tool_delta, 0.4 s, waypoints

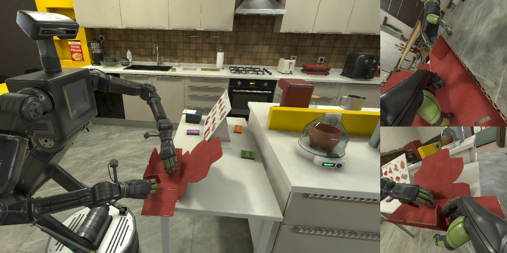R -181 607 699, 4 53 85, 100 0 -4, 47, tips 15 15 125, 21 78 126, 4 78 125, -13 79 122, -27 80 109. L -88 637 841, 27 96 -3, 0 3 100, 64, tips 12 -6 124, 20 -85 125, 4 -86 125, -12 -88 122, -28 -89 109. Base. Camera 1394, 1 43 90, 100 -2 0

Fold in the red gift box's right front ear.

R515499525500500500486t500507500i500495500m500491500r500490500l500492500 L507506516497502499499t503499500i502498501m500500500r500499500 B500500500
